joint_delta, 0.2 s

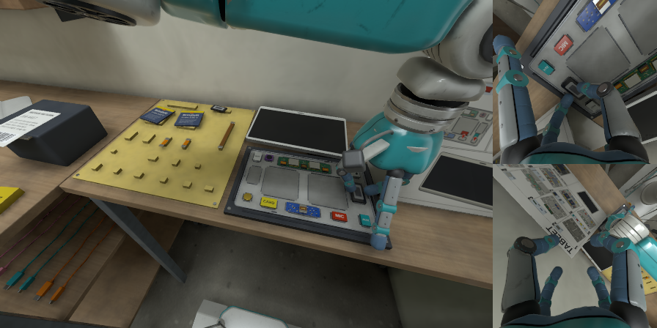R joints 117 52 -85 98 110 -102 -23, 442 -182 382, 10 -26 -96, 1 97 -26, 60, tips 0 -37 123, 36 0 123, 0 36 123, -36 0 123. L joints 75 -4 -78 66 68 -82 -5, 371 -119 22, 2 -1 -100, 0 100 -1, 12, tips 0 13 123, 92 0 113, 0 -12 123, -94 0 110. Torso joints 429. Base. Head 13 46. Camera 156 18 258, 68 16 -72, 22 -97 0

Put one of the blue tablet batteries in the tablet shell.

R500500500500500500500499t500500500i500500500m500500500r500500500 L500500500500500500500502t500501500i504500496m500499500r498500498 E499499
